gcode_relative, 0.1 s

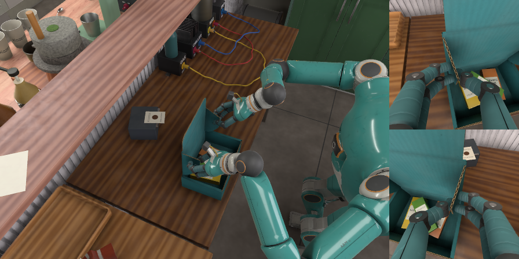R 593 19 965, 73 9 -68, 12 -99 1, 0, tips 0 -6 145, 12 13 147, -12 7 145. L 620 212 968, 68 -27 -68, -38 -93 -1, 0, tips 0 8 145, 12 -12 147, -12 -5 145. Base. Camera 500 705 1808, 15 -59 -79, -97 -25 0

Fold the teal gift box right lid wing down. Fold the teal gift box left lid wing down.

T1 G91 G1 X-0.9 Y0.0 Z0.0
T2 G91 G1 X-0.6 Y0.8 Z-0.5
